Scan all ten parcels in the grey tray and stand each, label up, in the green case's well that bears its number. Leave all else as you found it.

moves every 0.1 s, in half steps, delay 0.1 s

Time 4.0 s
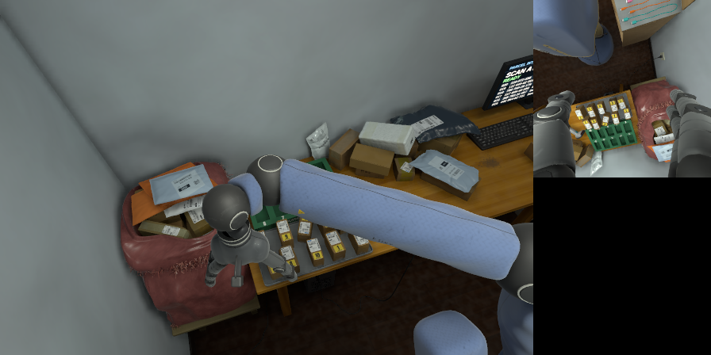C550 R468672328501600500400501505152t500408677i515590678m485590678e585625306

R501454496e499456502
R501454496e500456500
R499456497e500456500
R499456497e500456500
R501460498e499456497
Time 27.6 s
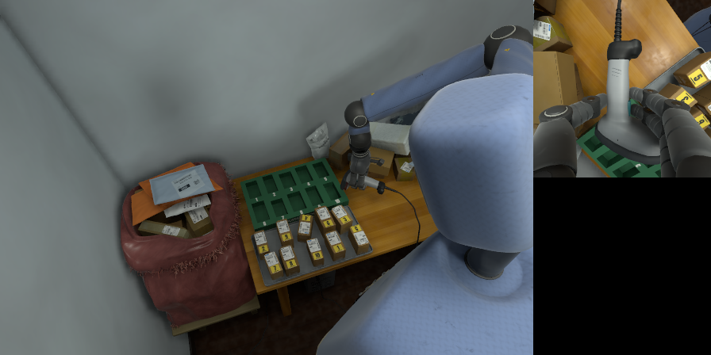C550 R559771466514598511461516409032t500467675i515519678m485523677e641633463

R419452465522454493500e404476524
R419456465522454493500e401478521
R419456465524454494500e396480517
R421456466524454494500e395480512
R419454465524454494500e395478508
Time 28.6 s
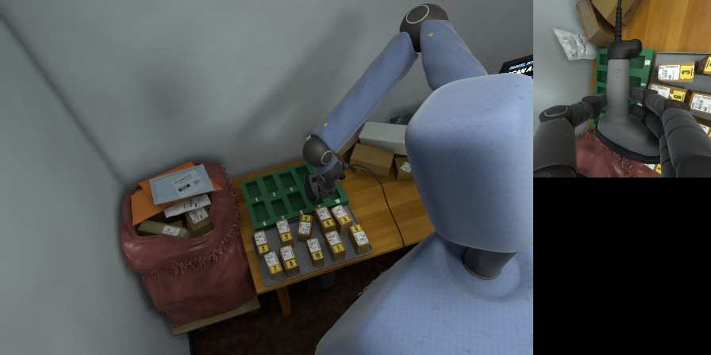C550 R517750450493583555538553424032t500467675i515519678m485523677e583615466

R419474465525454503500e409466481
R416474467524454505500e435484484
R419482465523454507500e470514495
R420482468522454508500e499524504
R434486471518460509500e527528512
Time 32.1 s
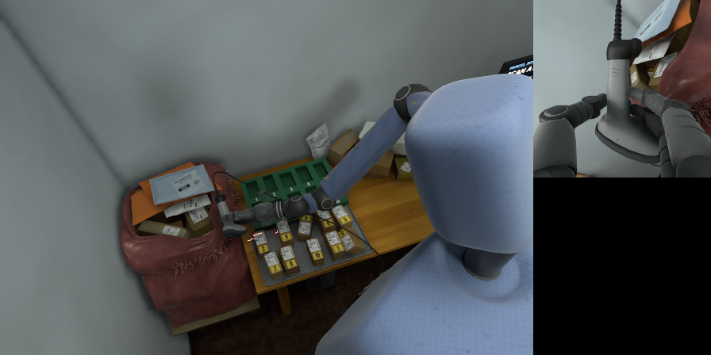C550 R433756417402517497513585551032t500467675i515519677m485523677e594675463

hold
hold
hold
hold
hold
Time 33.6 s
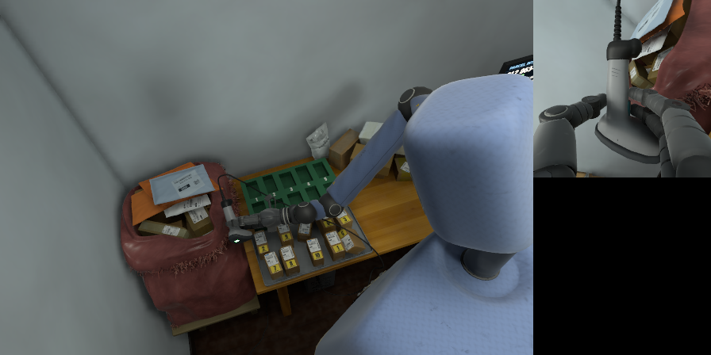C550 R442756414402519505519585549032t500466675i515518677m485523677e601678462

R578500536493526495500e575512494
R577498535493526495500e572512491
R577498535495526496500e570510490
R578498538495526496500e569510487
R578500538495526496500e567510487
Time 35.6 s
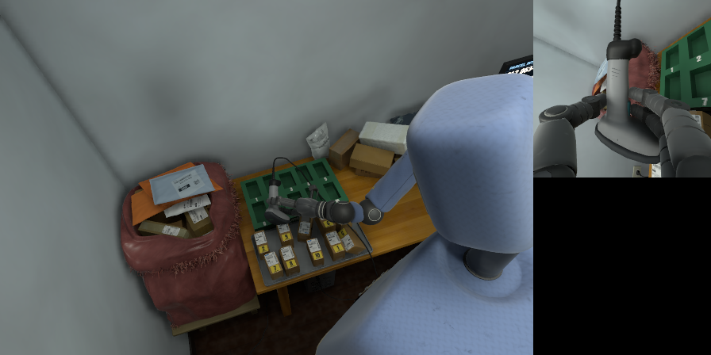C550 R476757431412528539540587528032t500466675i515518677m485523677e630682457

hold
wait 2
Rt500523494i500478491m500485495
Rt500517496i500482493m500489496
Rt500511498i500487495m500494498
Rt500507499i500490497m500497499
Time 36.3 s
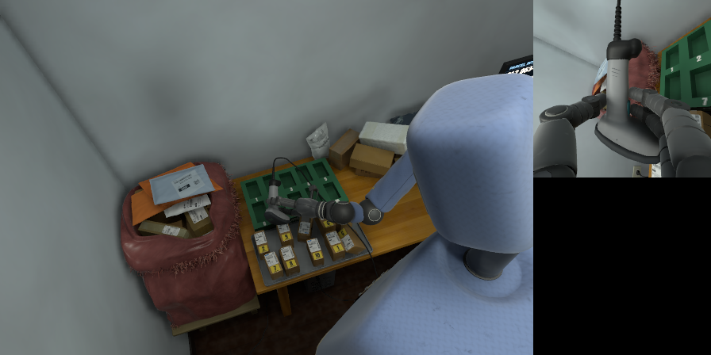C550 R476757431412528539540587528033t500465676i515518678m485523677e630682457

Rt500506499i500491497m500499499
Rt500505499i500493498m500499500
Rt500504499i500494498m500499500
Rt500503499m500499500
Ri500495499
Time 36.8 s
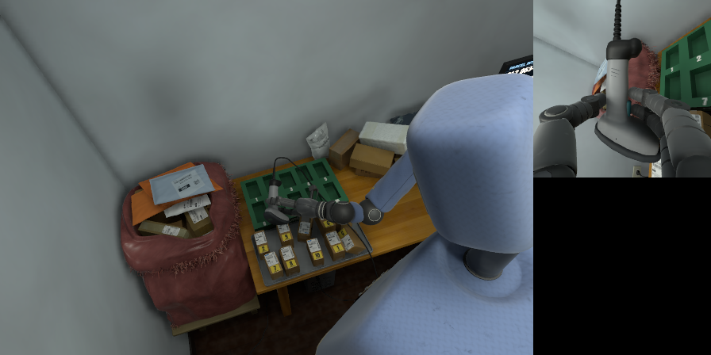C550 R476757431412528539540587528036t500464677i515519678m485526678e630682457

Ri500496499m500499500
Rt500503500
hold
Ri500496499
Rt500503499m500499499
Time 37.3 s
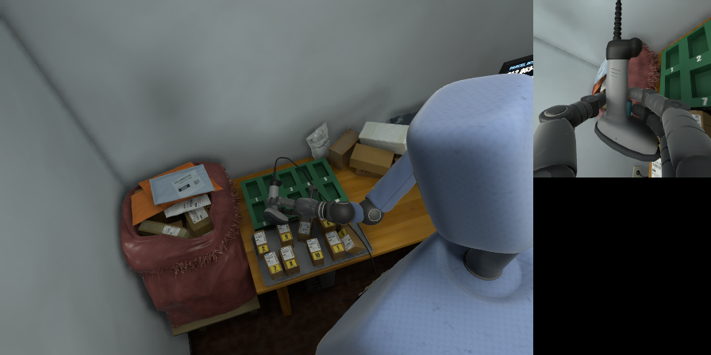C550 R476757431412528539540587528037t500463677i515519678m485527678e630682457

hold
hold
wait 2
Rt500506499i500492498m500495499
Rt500511498i500489496m500491498
Rt500516496i500485495m500487497
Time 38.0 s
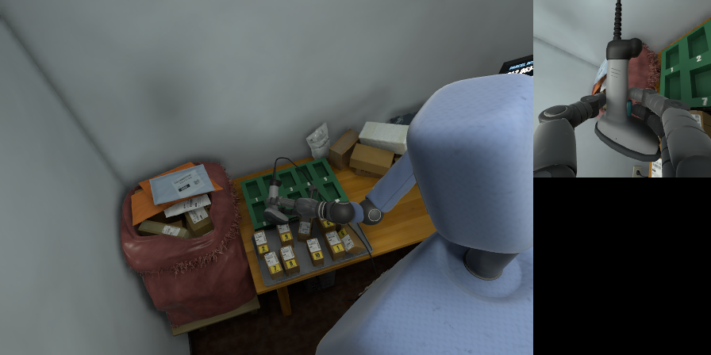C550 R476757431412528539540587528036t500464677i515519678m485527678e630682457

Rm500489497
Rt500516496i500483494
hold
hold
R499496502
R501496509502500501500
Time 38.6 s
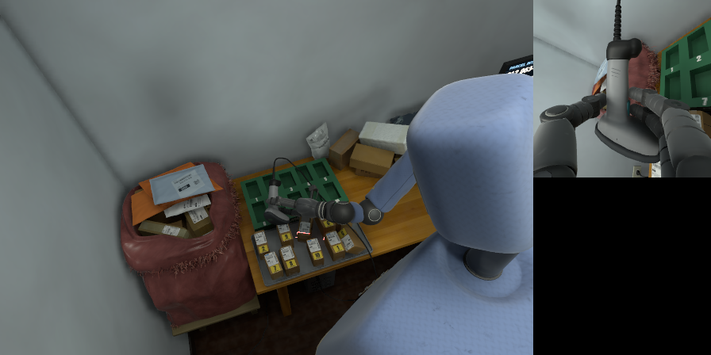C550 R476757431412528539540587528033t500465677i515518678m485523677e630682457

R503498516501500503500
R504498517e526498495
R506496519e531502490
R506498517502498501500e533500491
R504498512e524498494
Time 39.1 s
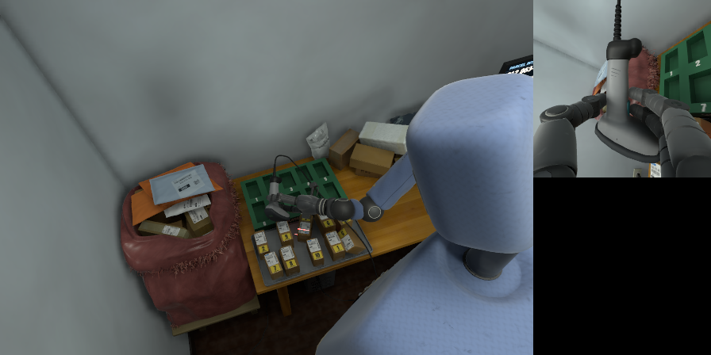C550 R477757436412527540539588528033t500465677i515518678m485523677e635683456

R503498510e511494498
R500496506
R499496504
R500496500
hold
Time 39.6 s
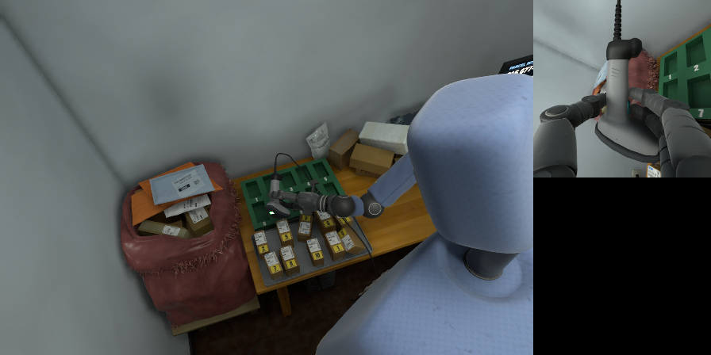C550 R477757439412526539539588529033t500465677i515518678m485523677e637682456

hold
hold
Rt500512497i500488496m500494498
Rt500509498i500490497m500496499
Rt500507498i500492497m500498499
Rt500506499i500493498
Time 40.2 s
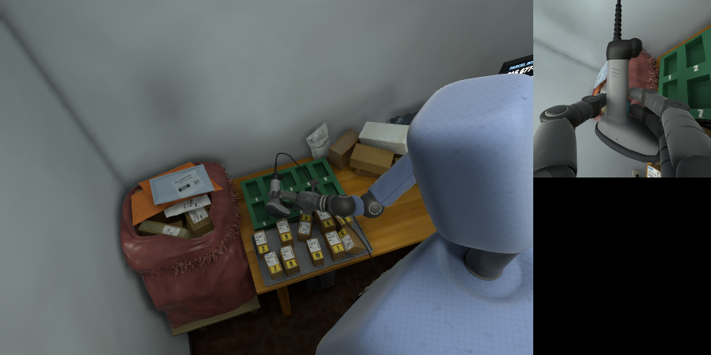C550 R477757439412526539539588529034t500465677i515519678m485524678e637682456

Rt500505499m500498499
Rt500504499i500494498m500498499
Rt500504499
hold
Ri500495499m500498500
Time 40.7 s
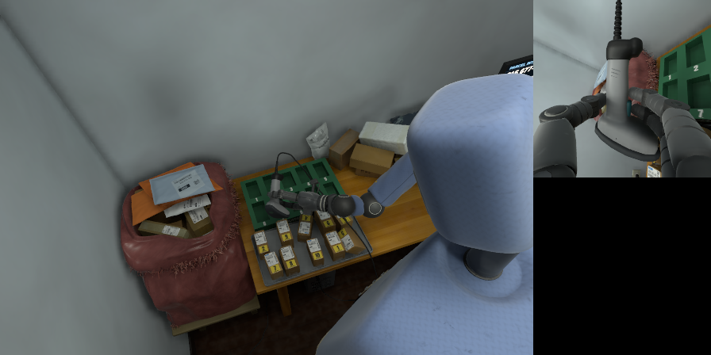C550 R477757439412526539539588529036t500464677i515519678m485526678e637682456

Rt500504500
Rt500506499i500492498m500495499
Rt500515496i500484494m500487496
Rt500526491i500477490m500480492
Rt500532488i500473488m500478491
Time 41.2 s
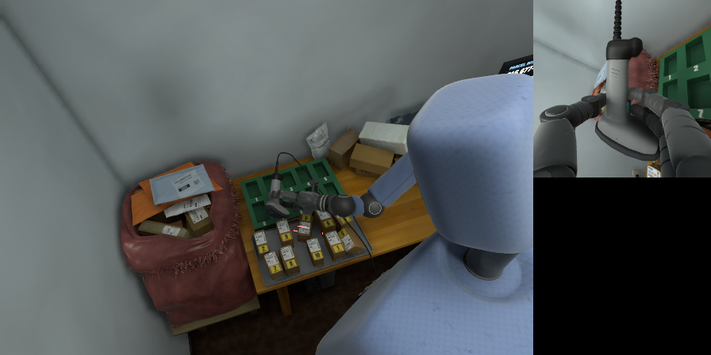C550 R477757439412526539539588529033t500465676i515518678m485523677e637682456

Ri500473488m500480492
Ri500472488
hold
R497496497
R486496491502492501500
R470494484504482500500
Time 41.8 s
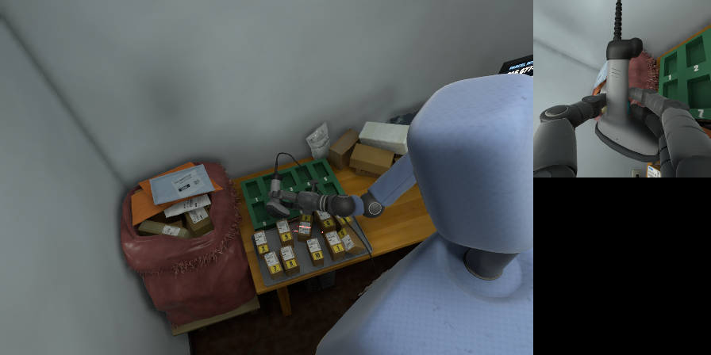C550 R476756438411526538538588530032t500466676i515518678m485523677e636681456

R446490473509470499500
R427488466511460498500e453450527
R418488463512454496500e439442531
R420486464510452495500e434440529
R435488463508460496500e445452522
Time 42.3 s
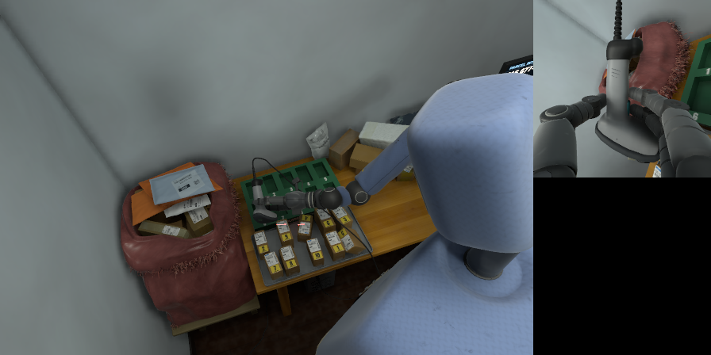C550 R459755430403524509526584548032t500466676i515518678m485523677e623671462

R457490467506472496500e458466514
R481494471505484498500e478484507
R497494473e493496502
R503496474e500502500
R504496472500498500500e501506498
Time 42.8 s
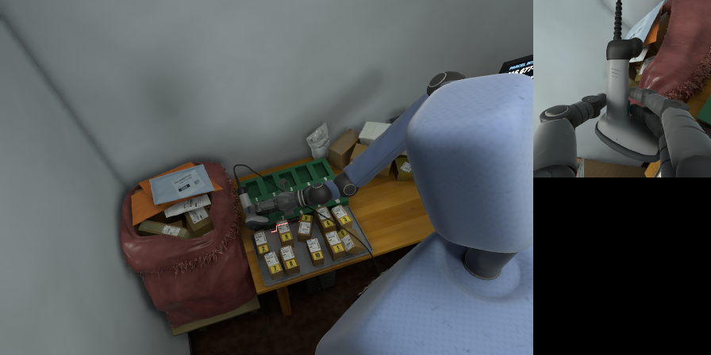C550 R454753423403525497520582554032t500466676i515518678m485523677e618668464

R509498465495496502500e506512496
R517496455491496507500e515520493
R528492438485492511500e522532487
R534490427481490516500e530542483
R530492443484492515500e525538484
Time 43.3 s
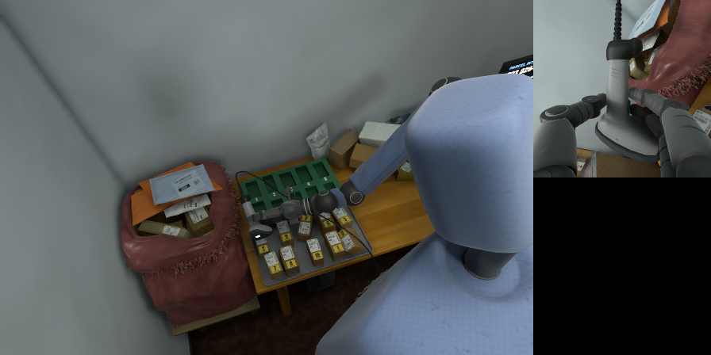C550 R459752410402517490511588546032t500466676i515518678m485523677e622674461

R518496462489496511500e519526490
R508496479495496507500e507514494
R503498486
R501496492499498502500
R501498492
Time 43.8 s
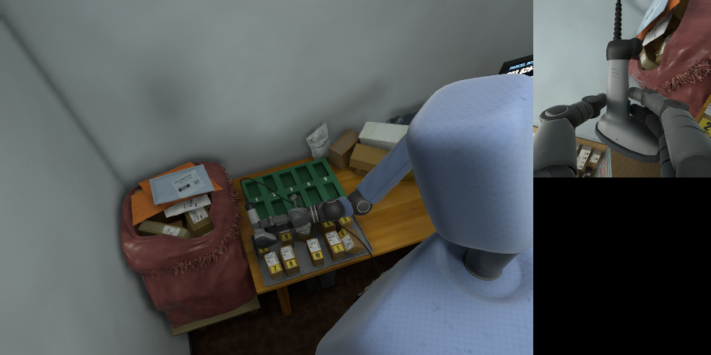C550 R462752404402511487505591541032t500466676i515518678m485523677e624678460

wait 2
R499496497500500500500
hold
Rt500528490i500476490m500482494
Rt500523493i500480492m500486495
Rt500517495i500484494m500491497
Rt500511497i500488496m500495498
Rt500509498i500490497m500496499
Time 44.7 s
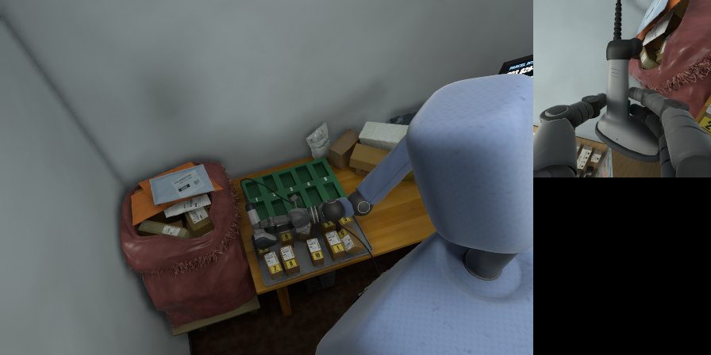C550 R462752404402511487505591541033t500466676i515519678m485523677e624678460

Rt500507499i500491497m500497499
Rt500505499i500492497m500498499
Rt500505499i500493498m500499500
Rt500504499
Ri500494498m500498500
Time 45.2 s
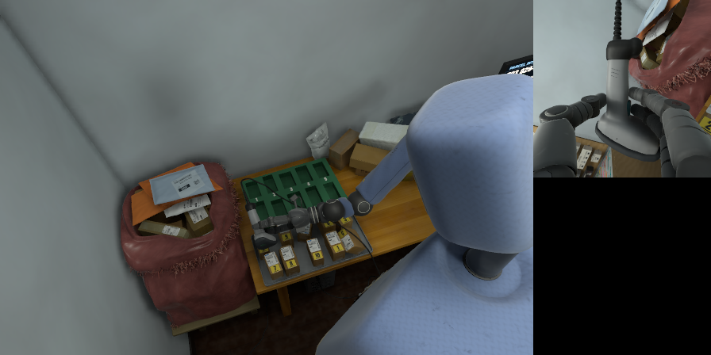C550 R462752404402511487505591541035t500464677i515519678m485526678e624678460

hold
Rt500504499m500498499
hold
hold
Rt500504500i500495499
Rt500507499i500491497m500494499
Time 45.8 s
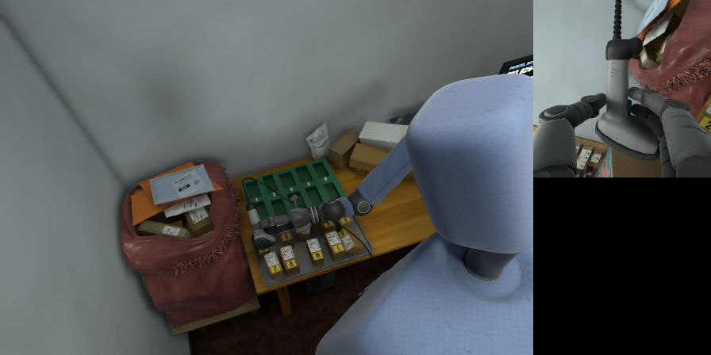C550 R462752404402511487505591541036t500464677i515519678m485526678e624678460

Rt500513497i500487495m500490497
Rt500517495i500483494m500487496
Rm500489497
Ri500483494m500491497
hold
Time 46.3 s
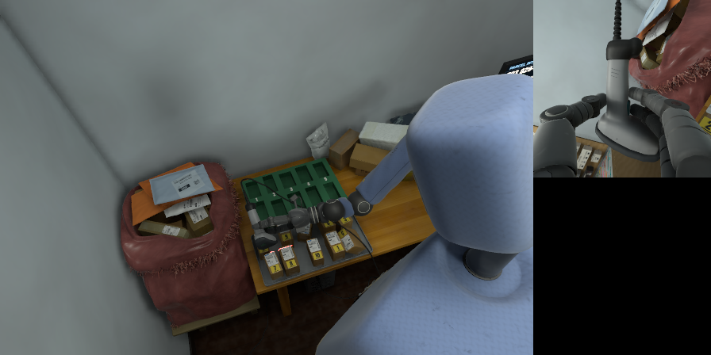C550 R462752404402511487505591541033t500465676i515519678m485523677e624678460

hold
R502498490
R504498484
R505496481498500499500
R506496479
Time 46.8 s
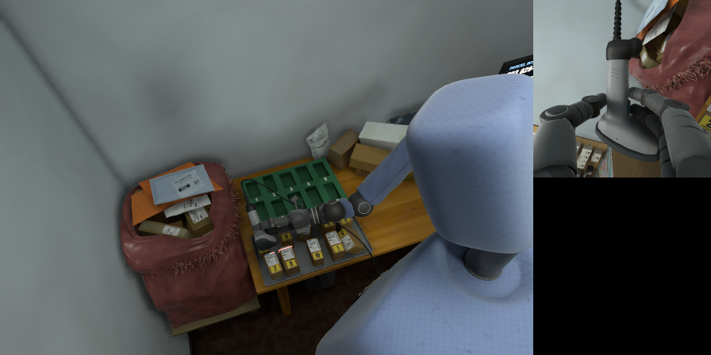C550 R463752402402511487505591541033t500465676i515519678m485523677e624679459

R505496476
R504498478500498500500e518514492
R503496480e523518489
R506498485e523516489
R503496491e515510493
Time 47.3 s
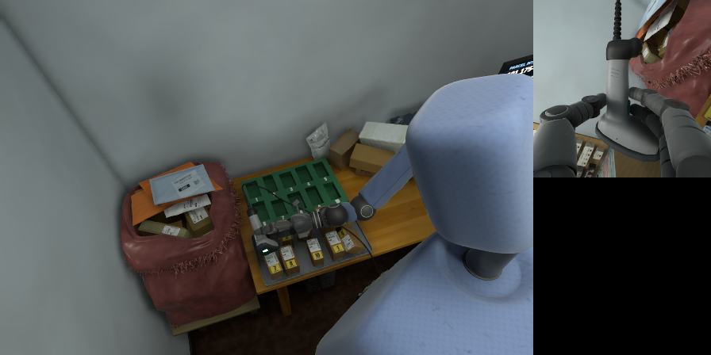C550 R464752397402511486505592540033t500465676i515519678m485523677e628683457

R500498494e508504496
hold
R500498496
hold
hold
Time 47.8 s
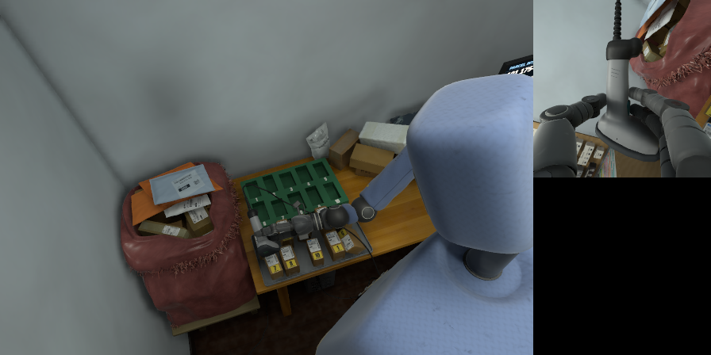C550 R465752396402511486505592540033t500465676i515519678m485523677e628684457

hold
Rt500512497i500488496m500494498
Rt500509498i500490497m500496499
Rt500507498i500491497m500497499
Rt500506499i500492497m500498499
Rt500505499m500499499
Rt500504500i500493498m500498500
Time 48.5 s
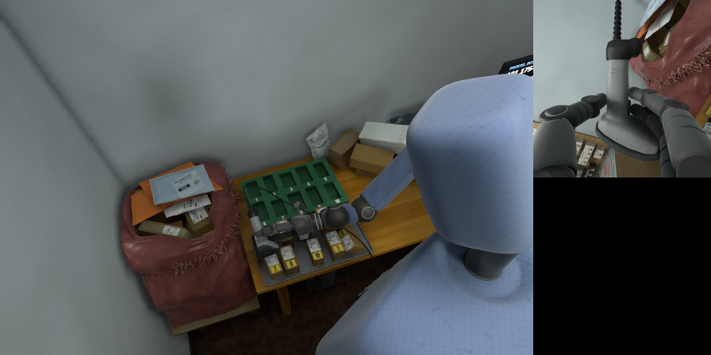C550 R465752396402511486505592540035t500464677i515519678m485525677e628684457

Rt500504499i500494498
Rm500498499
Rt500504499m500498499
hold
Ri500495499
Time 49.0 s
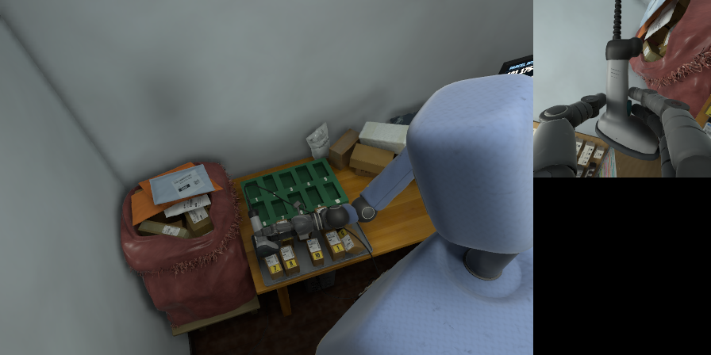C550 R465752396402511486505592540036t500464677i515519678m485526678e628684457

hold
hold
hold
hold
Rt500510498i500488496m500492498
Rt500521494i500480492m500484495
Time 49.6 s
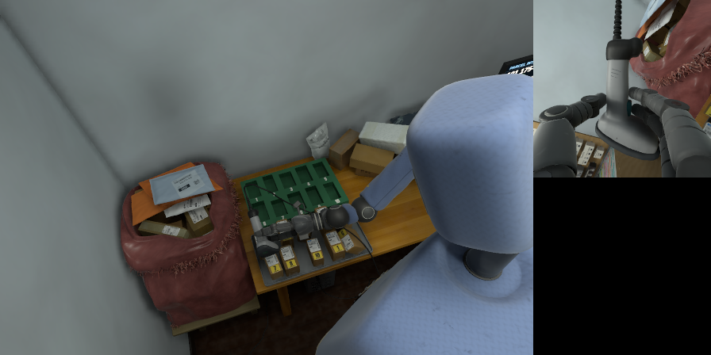C550 R465752396402511486505592540035t500464677i515519679m485526678e628684457

Rt500531489i500473488m500477492
Rt500531488i500472487
Rt500531488
Ri500471487
R498498495m500479492
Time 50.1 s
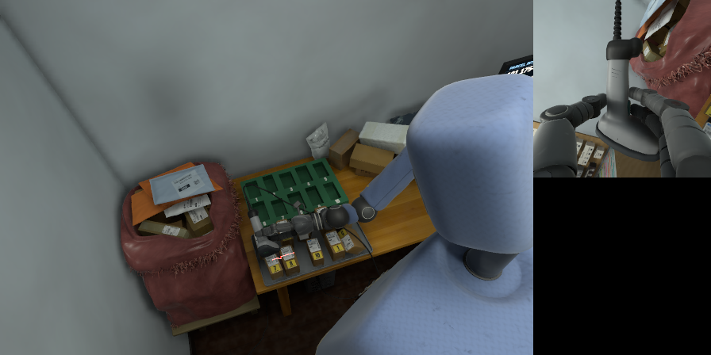C550 R465752396402511486505592540032t500466676i515518678m485523677e628684457

R487500489503500497500
R471504481507498494500
R450508468510498491500
R433514456515496489500e420500513
R426516451518496485500e406498512
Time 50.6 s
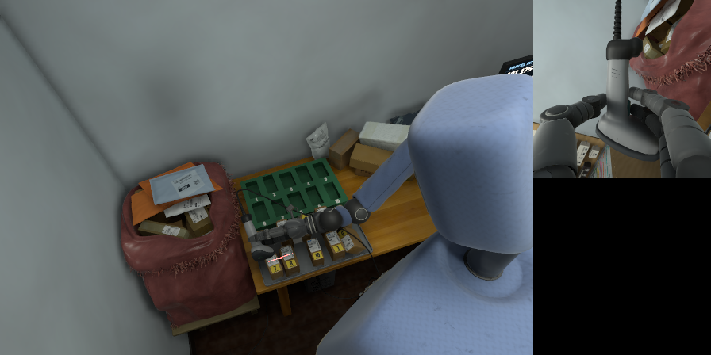C550 R456754390403518485509588546032t500466676i515518678m485523677e617685458

R427514456516496485500e407494510
R443510470513498488500e427492507
R461504485509498493500
R478500502
R489498513
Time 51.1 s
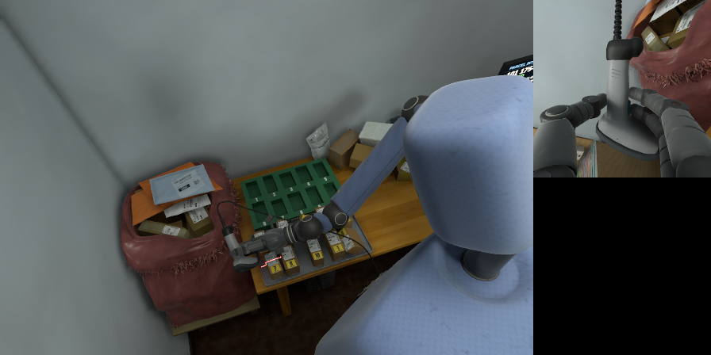C550 R442757385405527486515583554032t500466676i515518678m485523677e600685460

R491498518
R495498519
R509498522501500498500
R526496527499502497500
R552496532497504497500e558476505
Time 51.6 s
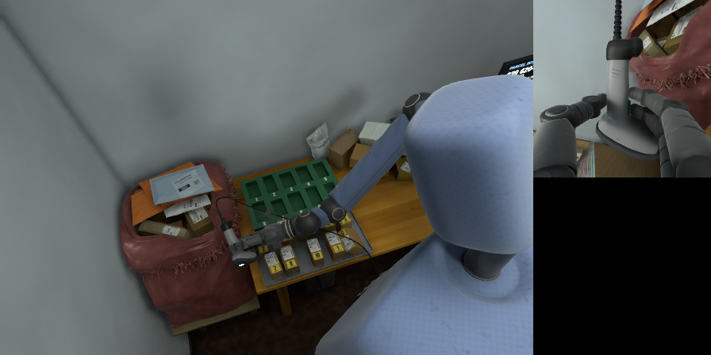C550 R444757391405528487517583554032t500466676i515518678m485523677e604682461

R571496533494504498500e576474503
R580496536494504498500e586476498
R578496538494506498500e591478496
R578496538494506498500e588476492
R578496538494506498500e587474490
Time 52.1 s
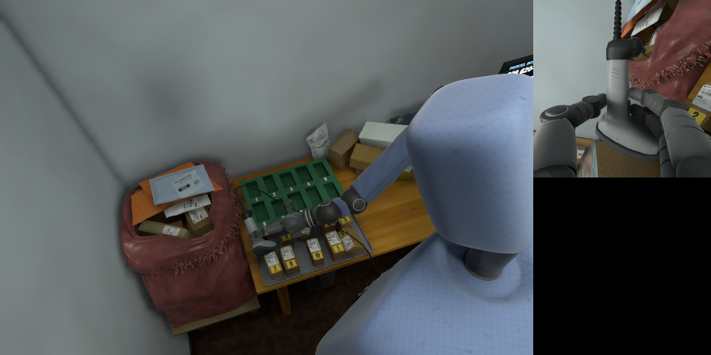C550 R464757402405529490521585548032t500466676i515518678m485523677e626676460

R577496535494506500500e586474487
R573496534494506500500e594486477
R555496525494504498500e582496475
R535498515e560504477
R516496508e533502487
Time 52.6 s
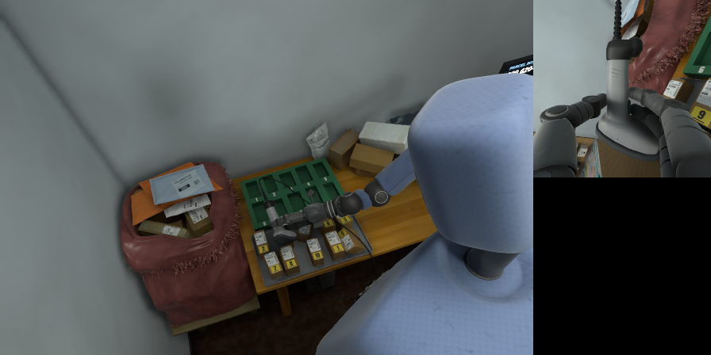C550 R480757410405530493524587543032t500466676i515518678m485523677e646673456

R507498503500500500500e515500493
R502496501500502500500e510498497
R503498499e507498498
hold
hold
